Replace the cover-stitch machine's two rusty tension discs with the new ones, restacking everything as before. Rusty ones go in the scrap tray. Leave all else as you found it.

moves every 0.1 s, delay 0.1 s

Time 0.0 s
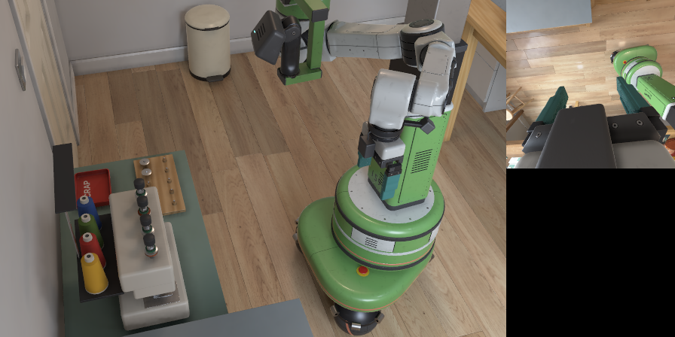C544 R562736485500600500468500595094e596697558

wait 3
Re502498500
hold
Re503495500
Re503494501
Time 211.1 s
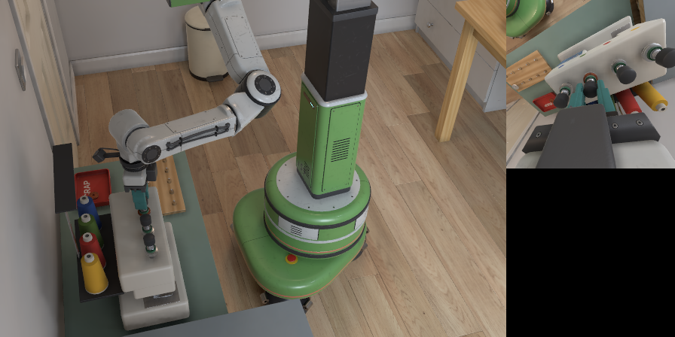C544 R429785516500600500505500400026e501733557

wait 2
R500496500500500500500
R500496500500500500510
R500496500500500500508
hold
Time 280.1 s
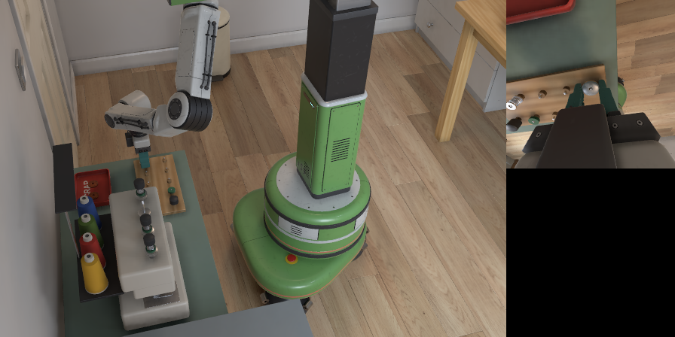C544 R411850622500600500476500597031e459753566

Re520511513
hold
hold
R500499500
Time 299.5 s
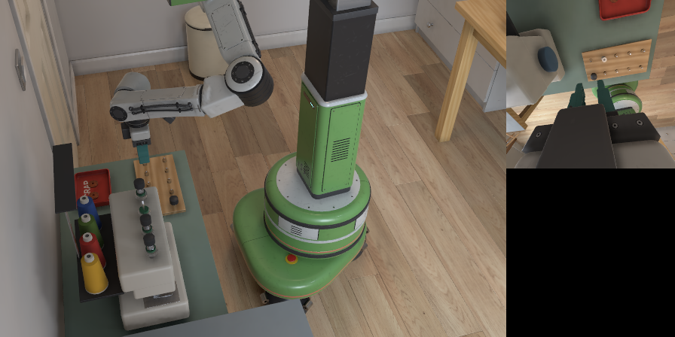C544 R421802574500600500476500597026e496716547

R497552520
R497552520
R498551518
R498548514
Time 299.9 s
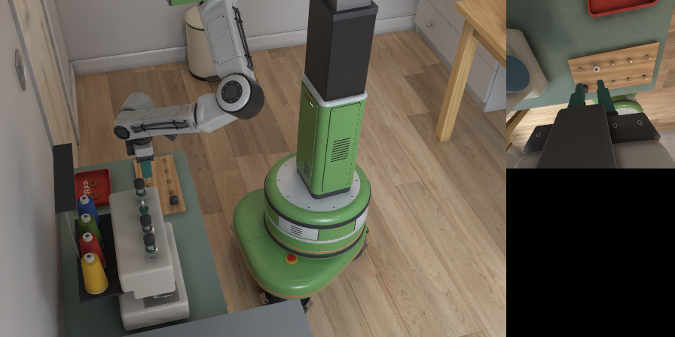C544 R420825583500600500476500597026e490731552

R499542508
R500530503
R500518501
R500508500
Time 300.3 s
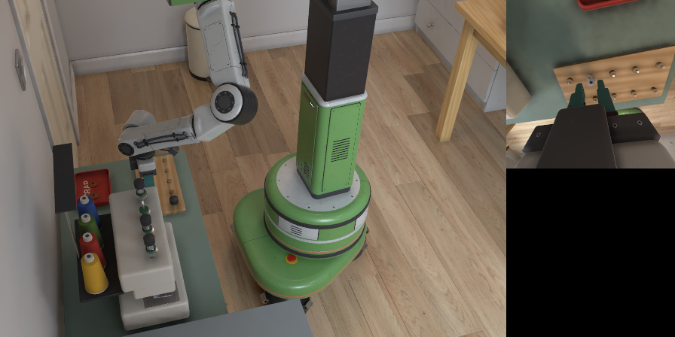C544 R420841586500600500476500597026e486741558

hold
hold
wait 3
R500503501
R500506501
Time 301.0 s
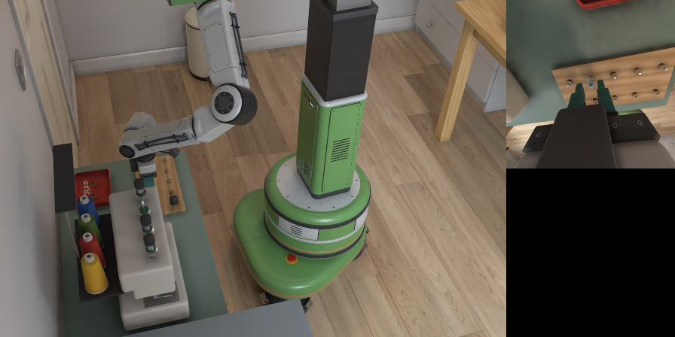C544 R420842586500600500476500597026e486742559

R500511500
R500514500
R500513501
R500508500
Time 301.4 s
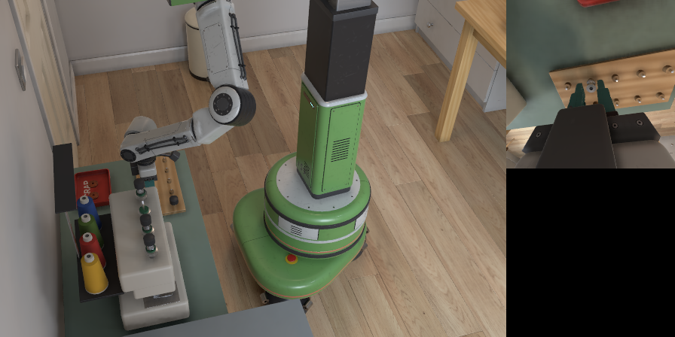C544 R420847586500600500476500597026e485744560

R500504500
hold
hold
hold
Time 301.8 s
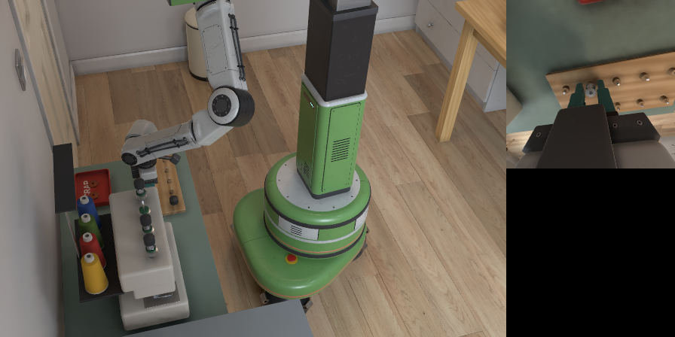C544 R420849586500600500476500597026e485745561

R500499500500500500494
hold
R500500500500500500494
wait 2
R500500500500500500494
hold
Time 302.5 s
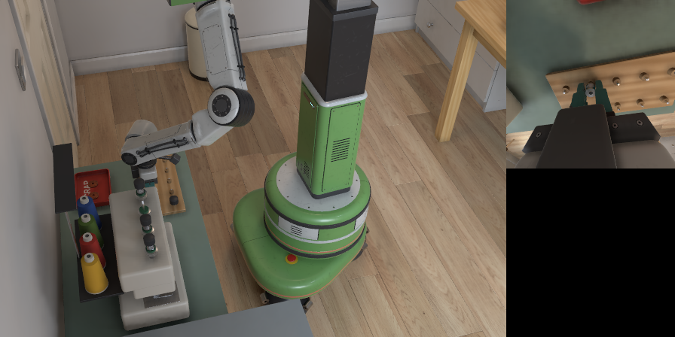C544 R420849586500600500476500597020e485745561

hold
R500499500500500500494
hold
R500500500500500500494
R500500500
R500500500500500500494
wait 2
R500494500
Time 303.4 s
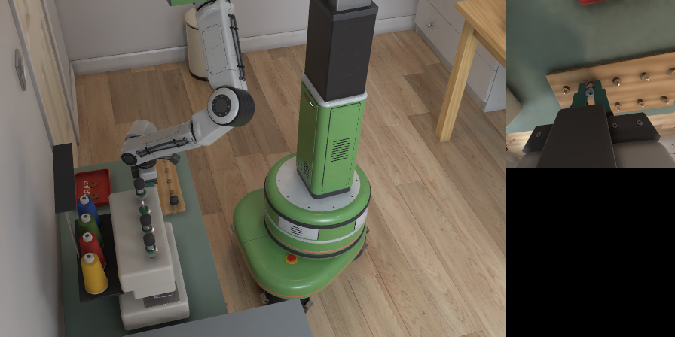C544 R420849586500600500476500597017e484745561

R500486500
R500474498
R501463494
R502455489
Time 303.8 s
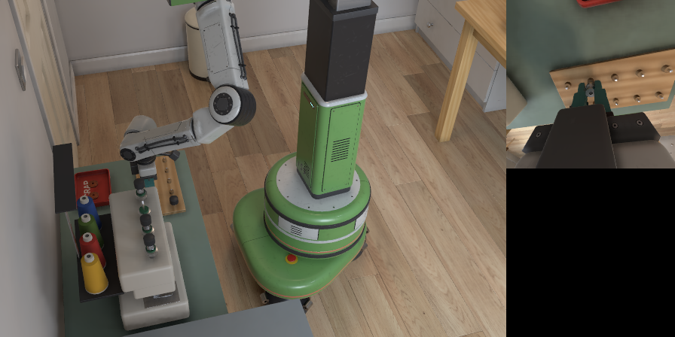C544 R420843586500600500476500597017e486742559

R503450484
R503448480
R503448478
R503449478
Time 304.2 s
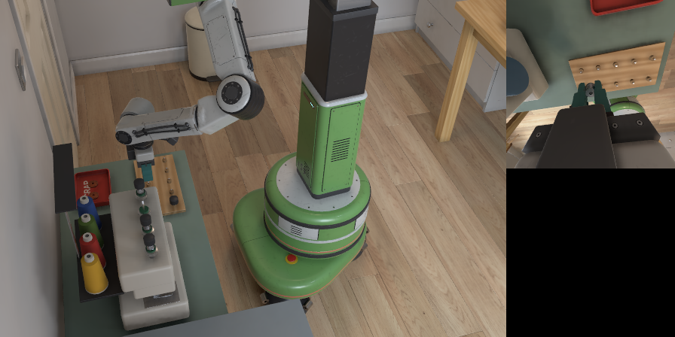C544 R421823580500600500476500597017e491730552

R503449479
R503449478
R504449477
R504451474e512460493
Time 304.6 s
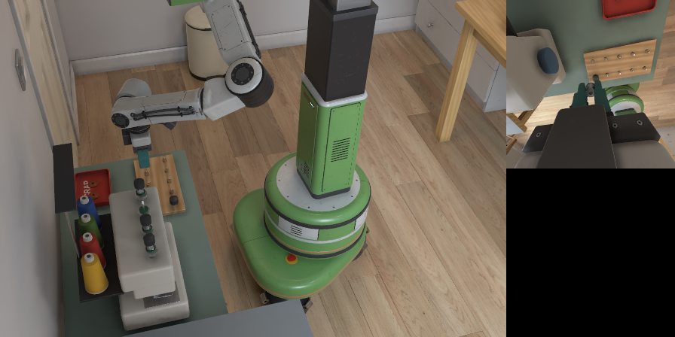C544 R422801570500600500476500597017e497715547

R505454469e512462496
R505459463e514467499
R506465458e515474502
R507473453e510477502
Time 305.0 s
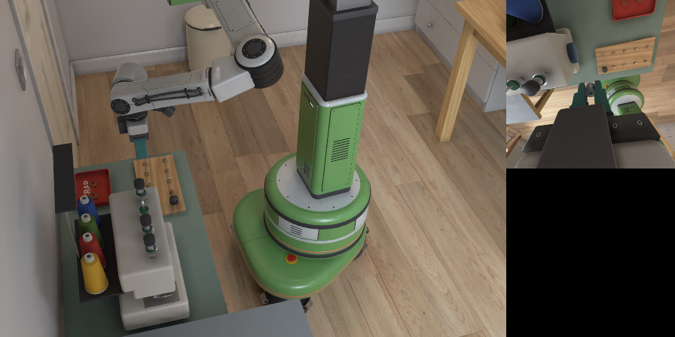C544 R424781557500600500476500597017e502699546

R508481449
R508489446
R508494446
R508498450
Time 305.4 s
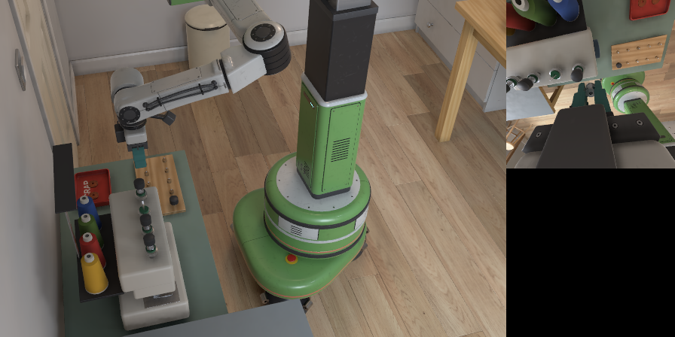C544 R427772536500600501476500597017e506692546

R507502458e496500498
R505510470
R502517482
R501519493
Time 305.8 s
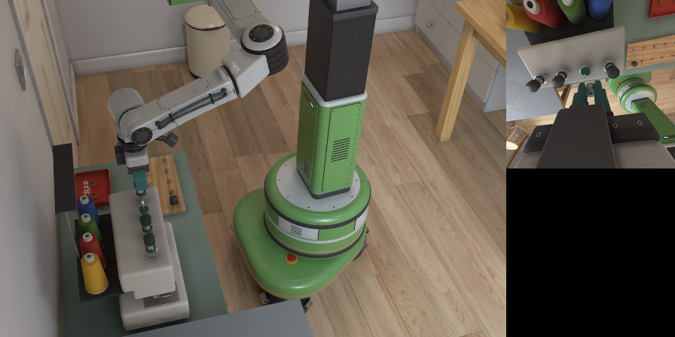C544 R430773518500600501476500597017e504693546

R500515498
R500508500
hold
hold
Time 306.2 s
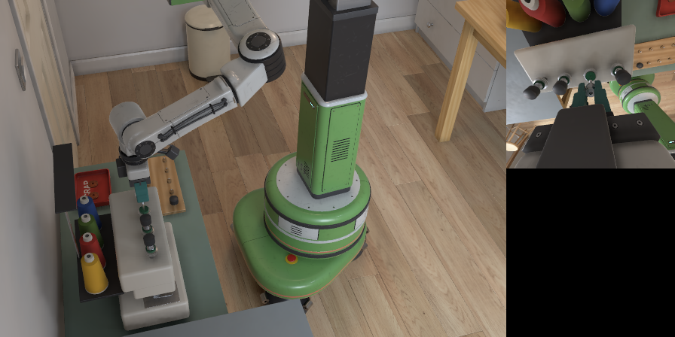C544 R430780516500600500476500597017e503697546

hold
hold
R500502500
R499504500
R499506500
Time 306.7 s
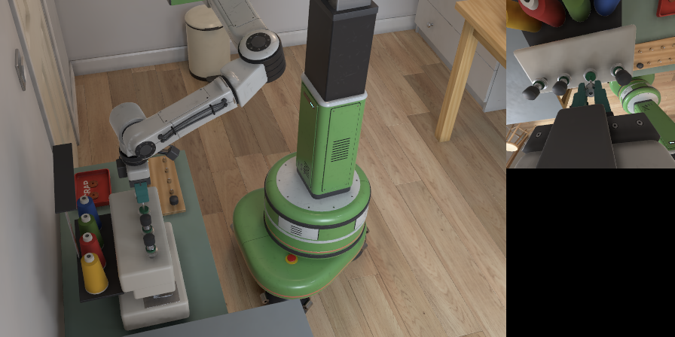C544 R430781516500600500476500597017e503698546

R500508500
R501512500
R500516501
R500517501
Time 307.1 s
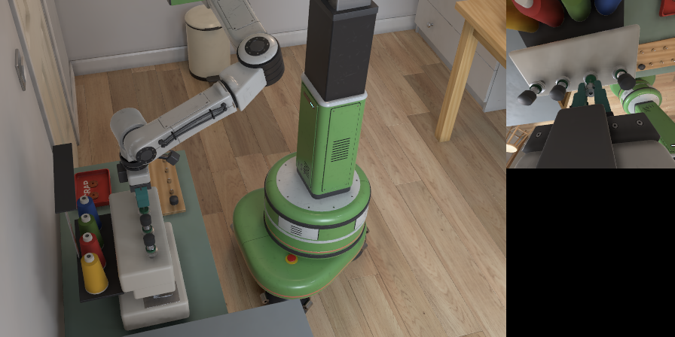C544 R430785516500600500476500597017e502700546

R500514500e498505500
R500508500
R500503500
hold
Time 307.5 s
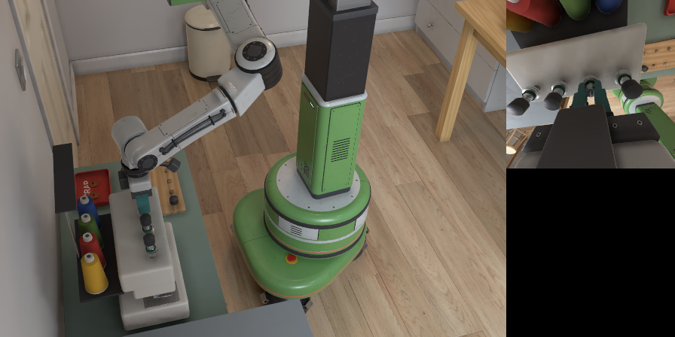C544 R430790516500600500476500597017e501703546

hold
hold
R500499500500500500510
R500499500500500500509
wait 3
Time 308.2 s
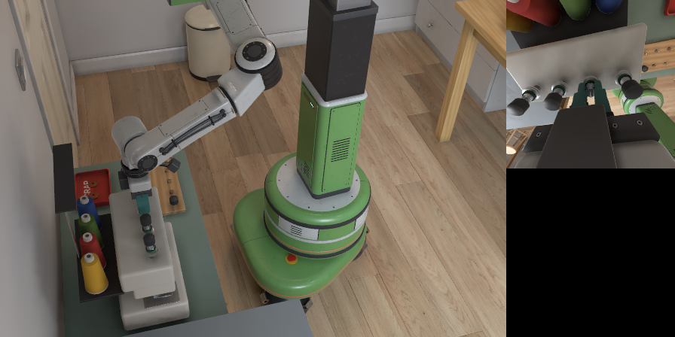C544 R430790516500600500476500597021e501703546

hold
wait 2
R500495500500500500509
R500488501
R501478501
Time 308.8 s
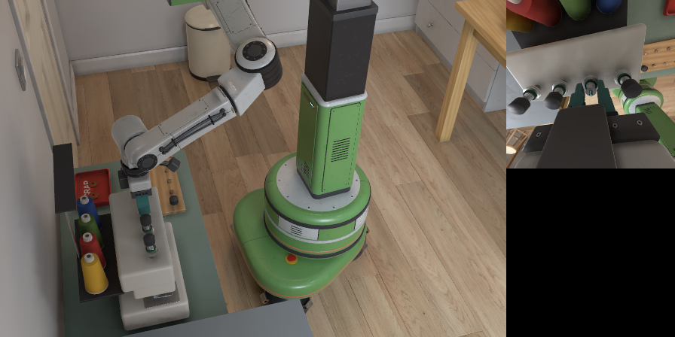C544 R430789516500600500476500597026e501703546

R501471503
R504472509
R508480517e515484505
R513489528
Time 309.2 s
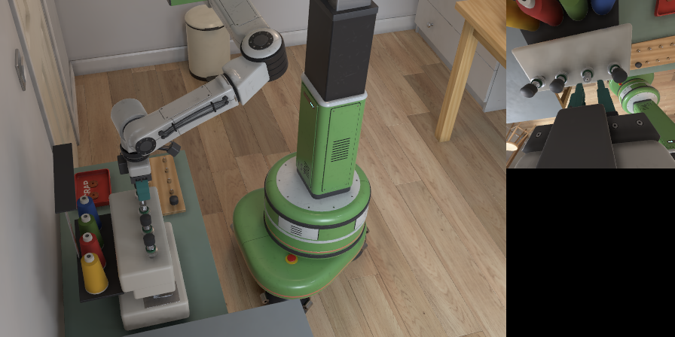C544 R431778519500600500476500597027e504697546

R517497539
R519504546
R518510548
R515516547e519506513
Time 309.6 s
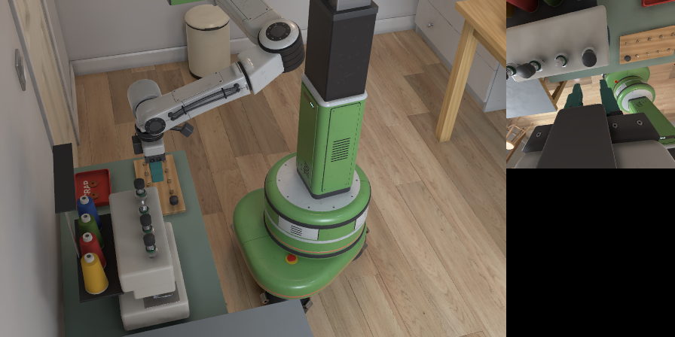C544 R438777535500600500476500597035e514694551

R512522546e512510510
R508529543
R504534540
R500539535
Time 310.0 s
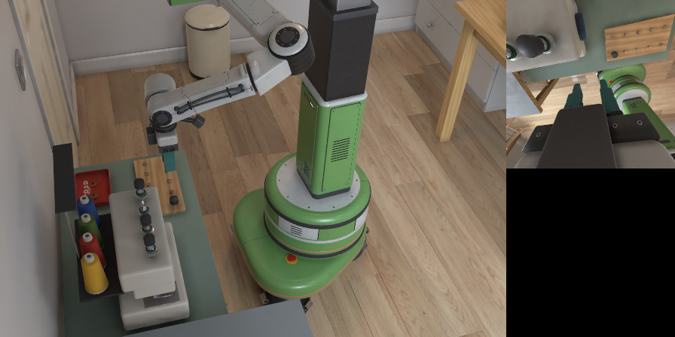C544 R443788554500600500476500597035e520699556

R497542531
R494544528
R493545527
R494546525
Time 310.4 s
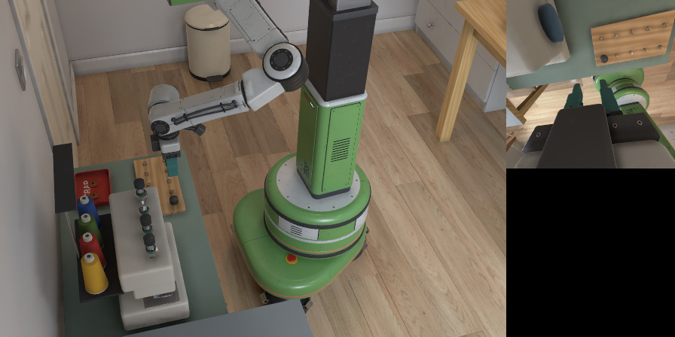C544 R441806567500600500476500597035e518713558

R494547523
R495548519
R496548514
R498544508
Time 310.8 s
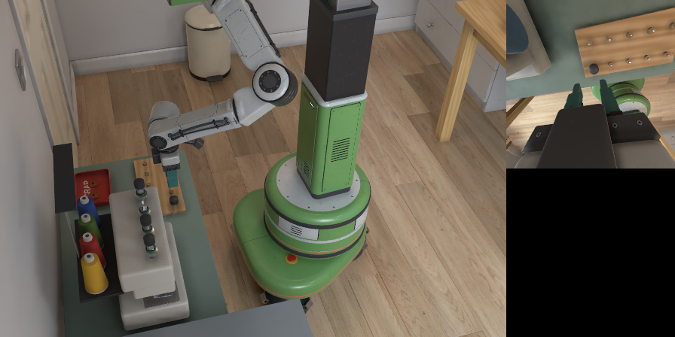C544 R439827576500600500476500597035e512728562

R499538504
R500527502
R500516501
R501507500
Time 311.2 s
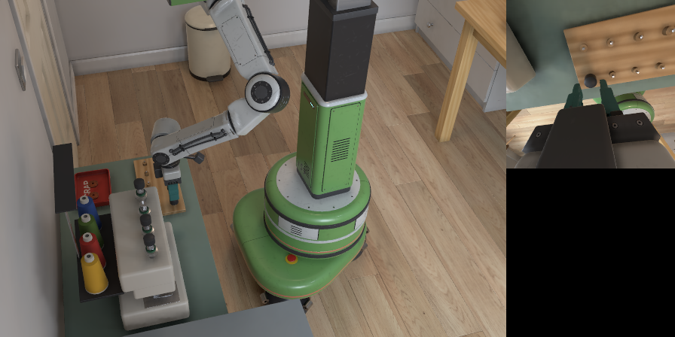C544 R439842578500600500476500597035e507738565

hold
hold
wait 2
R500503499
R499506499
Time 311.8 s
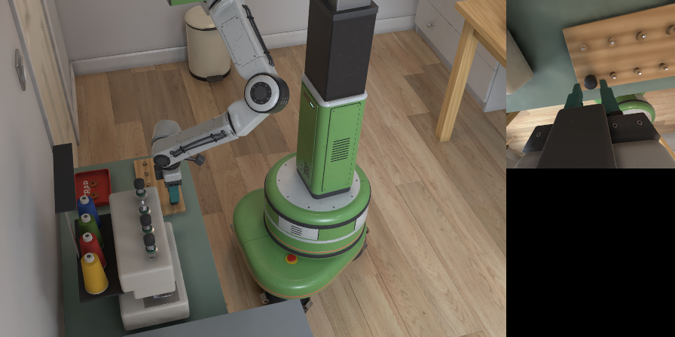C544 R439843578500600500476500597035e507738566

R499511500
R500513500
R501512500
R500508500
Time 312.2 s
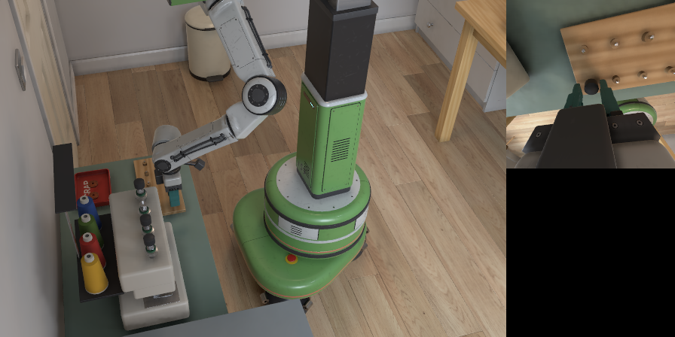C544 R439848578500600500476500597035e506740566

hold
hold
R500500500
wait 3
R500499500500500500465
hold
hold
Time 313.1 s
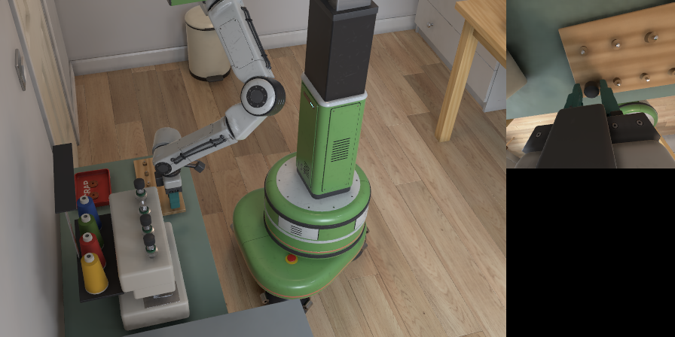C544 R439849578500600500476500597035e505742567

R500500501
hold
hold
hold
hold
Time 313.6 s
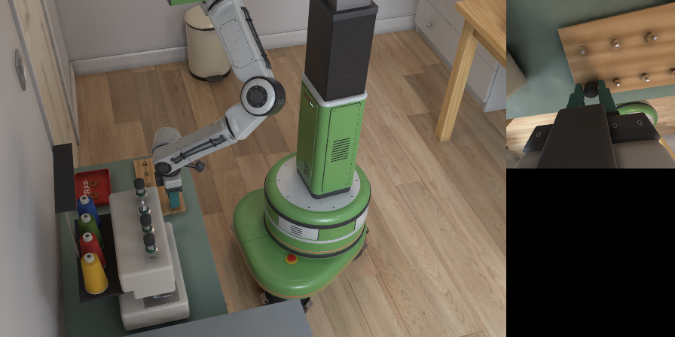C544 R439849578500600500476500597026e505742567

hold
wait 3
R500494500500498500500
R500487500500496500500
R500475500500493500500
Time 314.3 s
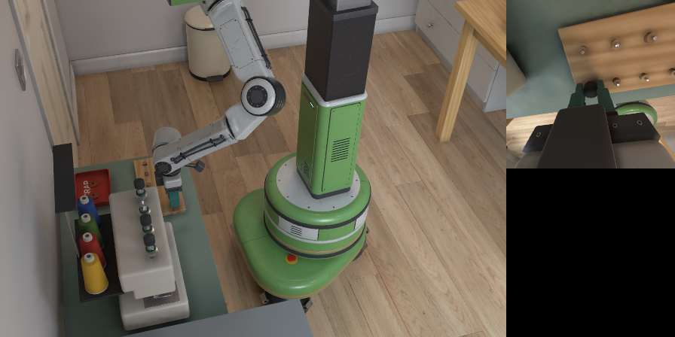C544 R438848578500600500475500597026e505741567

R500463499500491500500
R500453498500488500500
R499448497500486500500
R499446493500486500500
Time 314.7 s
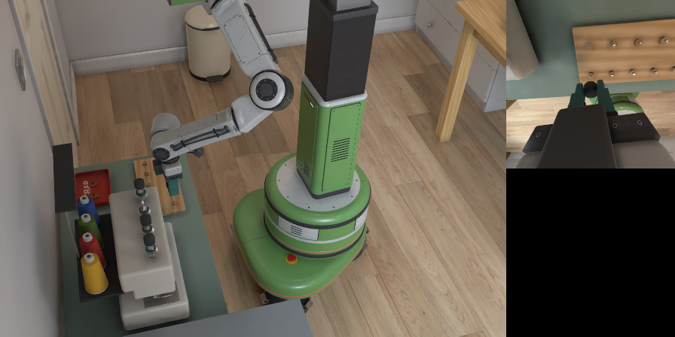C544 R438834578500600500463500593026e511736566

R499446489500486500500
R498447485500484500500
R497449481500484500500
R497451477500484500500
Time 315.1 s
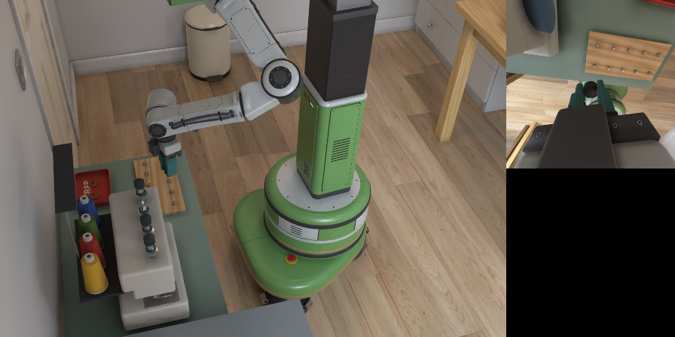C544 R438811573500600500443500582026e517728565

R497455475500484500500
R497463476500486500500
R496472480500489500500
R497482485500492500500
